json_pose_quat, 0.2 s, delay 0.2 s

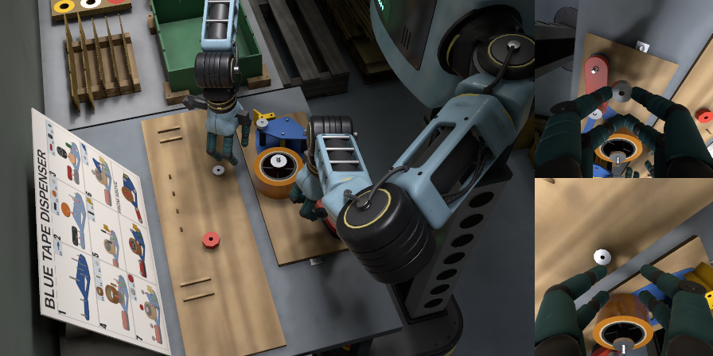R 390 -110 69, -7 4 -100, -61 -79 1, 38, tips 18 -27 131, 19 27 131, -19 27 131, -19 -27 131. L 271 99 100, 3 -8 -100, 95 30 1, 18, tips 18 14 131, 19 -20 132, -19 -6 127, -19 5 127. Base. Camera 524 728 1063, -15 -59 -79, -97 26 -1
{"right": {"position": [0.390, -0.110, 0.069], "rotation": [0.010, -0.946, 0.322, 0.041], "gripper": 0.038, "thumb": [0.018, -0.027, 0.131], "index": [0.019, 0.027, 0.131], "middle": [-0.019, 0.027, 0.131], "ring": [-0.019, -0.027, 0.131]}, "left": {"position": [0.271, 0.099, 0.100], "rotation": [0.038, 0.590, 0.806, -0.024], "gripper": 0.018, "thumb": [0.018, 0.014, 0.131], "index": [0.019, -0.020, 0.132], "middle": [-0.019, -0.006, 0.127], "ring": [-0.019, 0.005, 0.127]}, "base": [0.000, 0.000, 0.000]}

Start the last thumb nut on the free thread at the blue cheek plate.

{"right": {"position": [0.405, -0.100, 0.050], "rotation": [0.001, -0.999, 0.034, 0.040]}, "left": {"position": [0.241, 0.112, 0.098], "rotation": [0.043, 0.207, 0.977, -0.010], "gripper": 0.003, "thumb": [0.018, -0.003, 0.124], "index": [0.019, 0.007, 0.120], "middle": [-0.019, 0.008, 0.120], "ring": [-0.019, -0.008, 0.120]}}
